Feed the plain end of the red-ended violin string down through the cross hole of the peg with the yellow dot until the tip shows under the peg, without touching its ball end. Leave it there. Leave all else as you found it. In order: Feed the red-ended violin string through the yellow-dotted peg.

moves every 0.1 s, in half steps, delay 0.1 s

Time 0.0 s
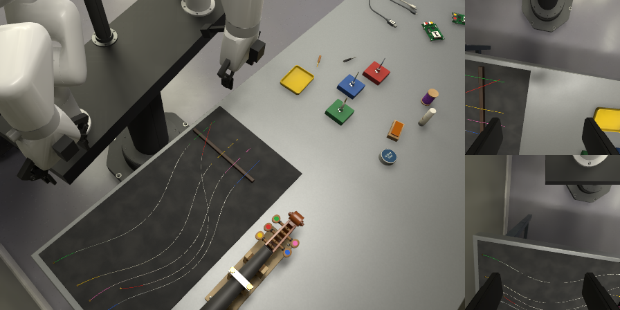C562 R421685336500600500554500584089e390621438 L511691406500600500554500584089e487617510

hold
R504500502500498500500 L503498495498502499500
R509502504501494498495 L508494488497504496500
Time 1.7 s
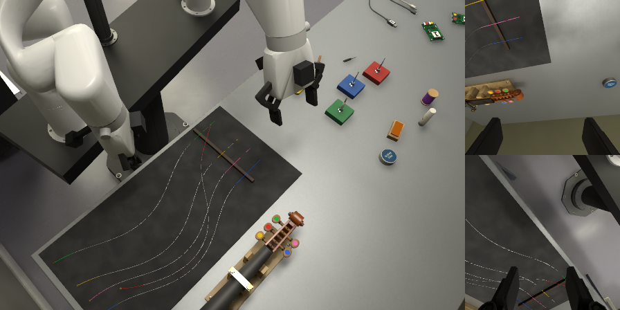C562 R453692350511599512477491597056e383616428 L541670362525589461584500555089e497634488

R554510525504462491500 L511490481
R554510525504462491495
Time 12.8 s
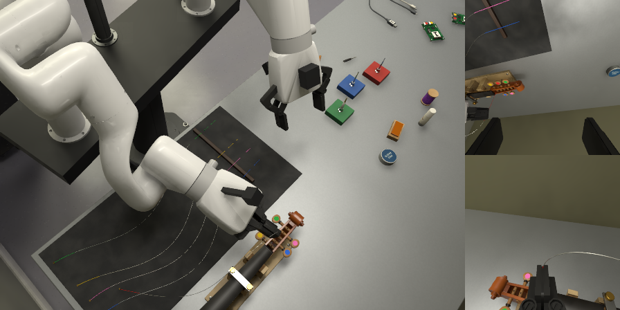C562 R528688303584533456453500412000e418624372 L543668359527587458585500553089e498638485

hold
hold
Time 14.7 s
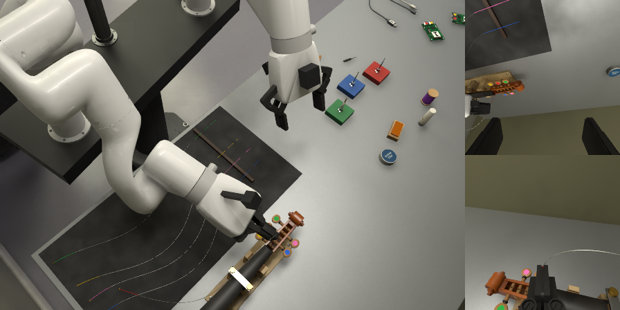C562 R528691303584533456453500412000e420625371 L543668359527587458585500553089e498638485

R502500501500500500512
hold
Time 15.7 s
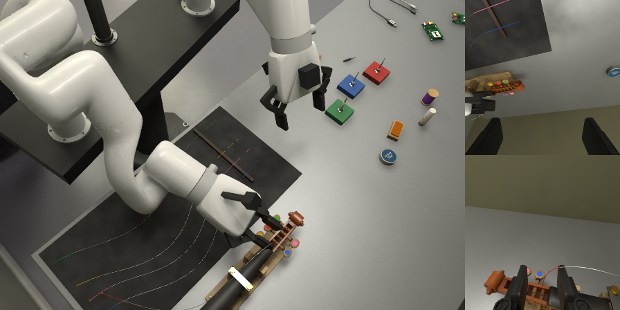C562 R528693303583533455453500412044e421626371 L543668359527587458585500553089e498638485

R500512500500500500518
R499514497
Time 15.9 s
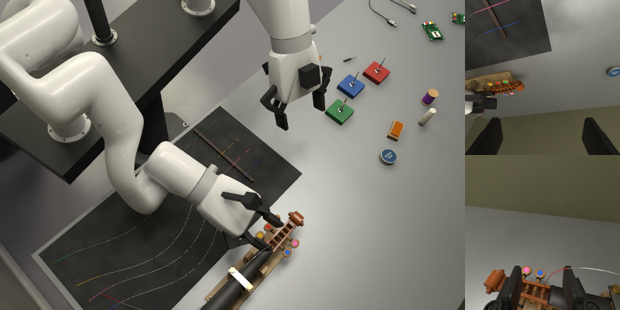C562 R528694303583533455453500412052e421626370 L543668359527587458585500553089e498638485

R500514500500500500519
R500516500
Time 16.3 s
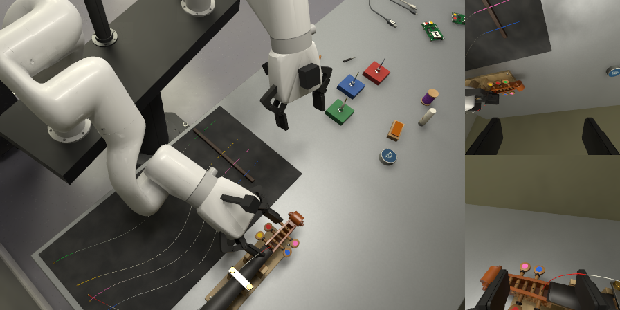C562 R528697303583533455453500412078e423627369 L543668359527587458585500553089e498638485

R500516500
R498512504
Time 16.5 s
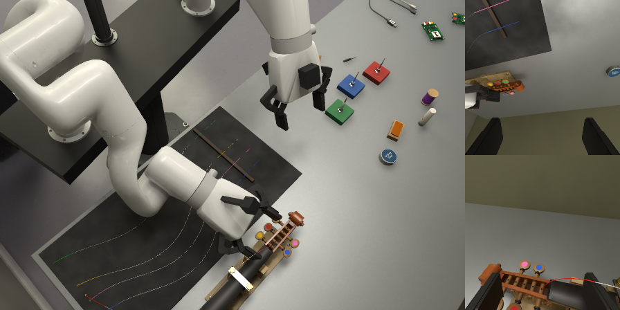C562 R528699303583533455453500412089e424628369 L543668359527587458585500553089e498638485

R494506504
R485496508
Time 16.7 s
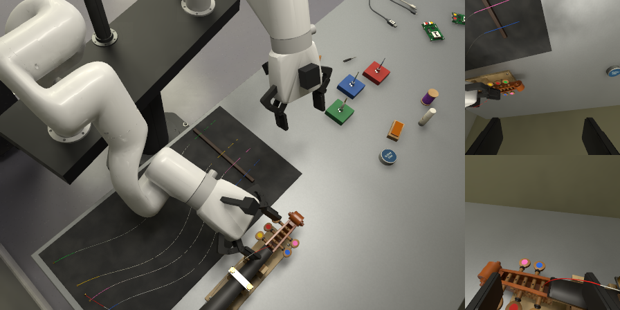C562 R528700303583533455453500412089e424629368 L543668359527587458585500553089e498638485

R474488512
R460484519
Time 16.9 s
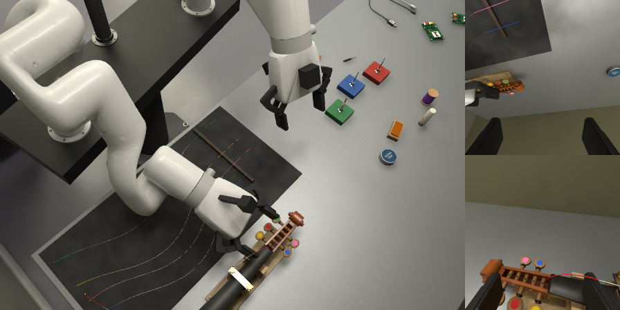C562 R526698304583533455453500412089e423627370 L543668359527587458585500553089e498638485

R451482526
R442478530
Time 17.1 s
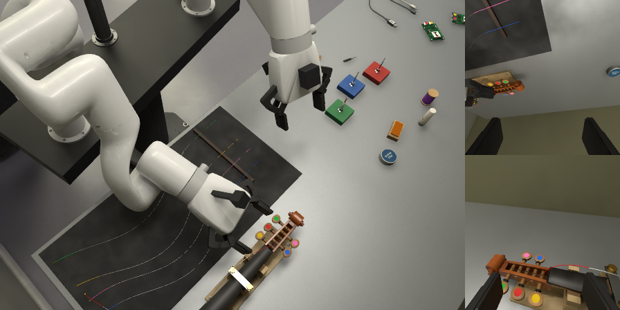C562 R521697307583533455453500412089e419624372 L543668359527587458585500553089e498638485

R436478534
R434482533
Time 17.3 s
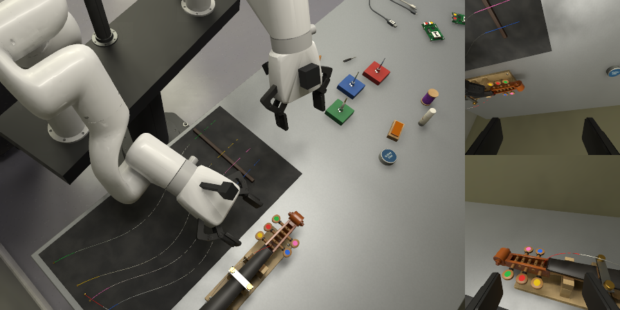C562 R514694310583533455453500412089e415621375 L543668359527587458585500553089e498638485

R436484534
R450486527
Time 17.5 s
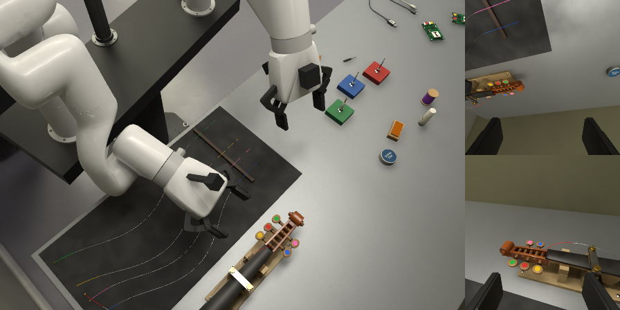C562 R509693313583533455453500412089e413619377 L543668359527587458585500553089e498638485

R465492519
R481496507
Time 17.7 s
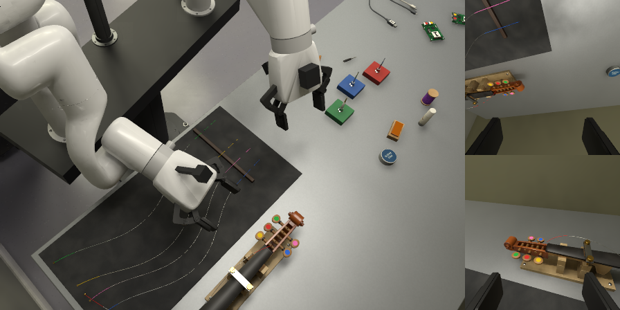C562 R505692316583533455453500412089e409617380 L543668359527587458585500553089e498638485

R493498501
hold
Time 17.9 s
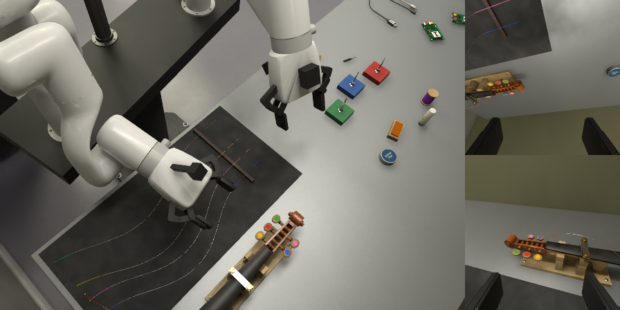C562 R503691316583533455453500412089e407616381 L543668359527587458585500553089e498638485

hold
hold
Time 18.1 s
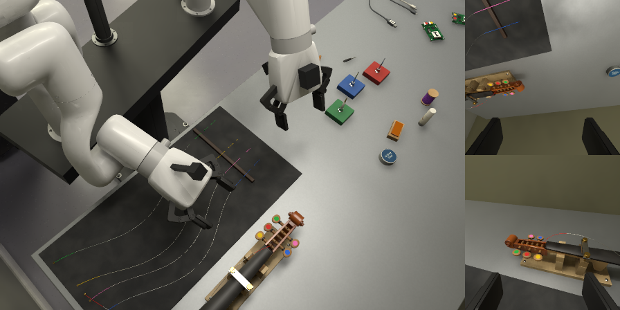C562 R503691316583533455453500412089e407616381 L543668359527587458585500553089e498638485

hold
R500500500
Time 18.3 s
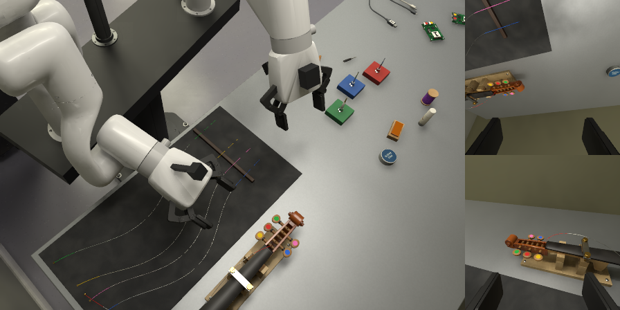C562 R503691316583533455453500412089e407616381 L543668359527587458585500553089e498638485

hold
hold
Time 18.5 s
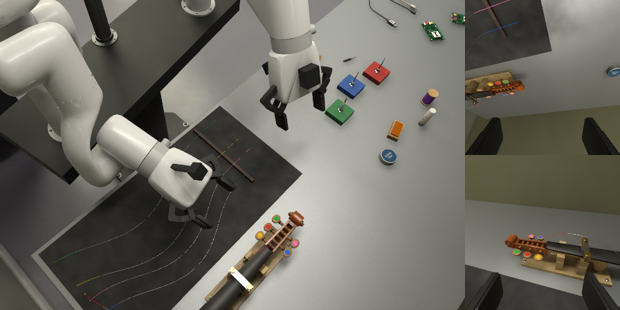C562 R503691316583533455453500412089e407616381 L543668359527587458585500553089e498638485

hold
hold
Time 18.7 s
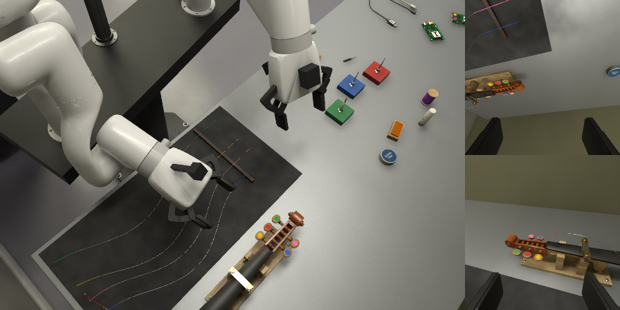C562 R503692316583533455453500412089e407616381 L543668359527587458585500553089e498638485

hold
hold
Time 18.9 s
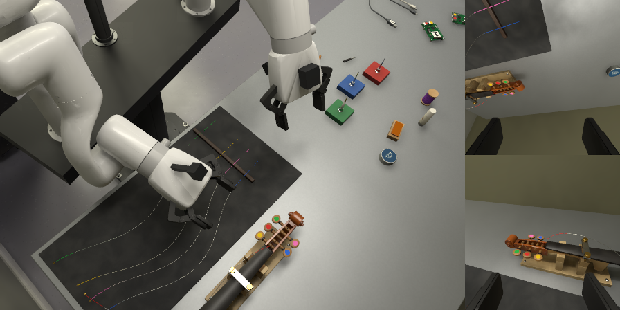C562 R503692316583533455453500412089e407616381 L543668359527587458585500553089e498638485

hold
hold
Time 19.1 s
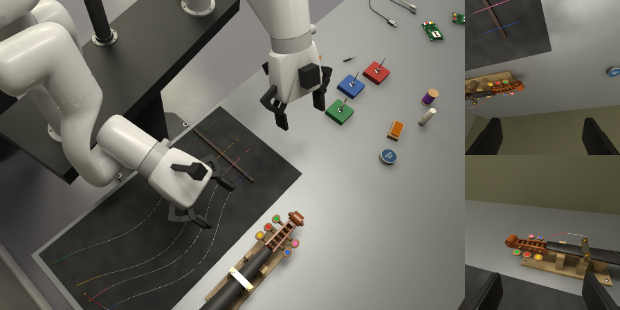C562 R503692316583533455453500412089e407616381 L543668359527587458585500553089e498638485

hold
hold
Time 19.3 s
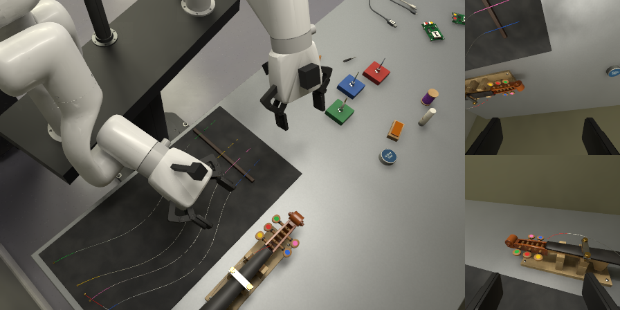C562 R503692316583533455453500412089e407616381 L543668359527587458585500553089e498638485

hold
hold
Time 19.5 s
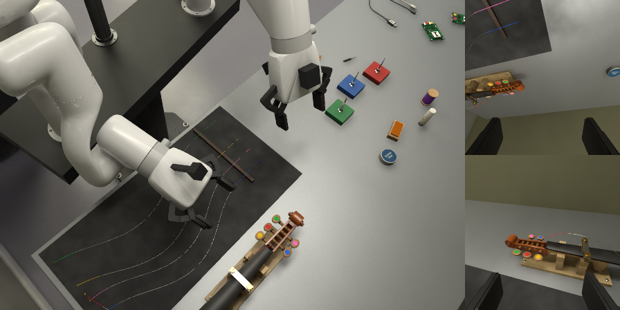C562 R503692316583533455453500412089e407616381 L543668359527587458585500553089e498638485

done
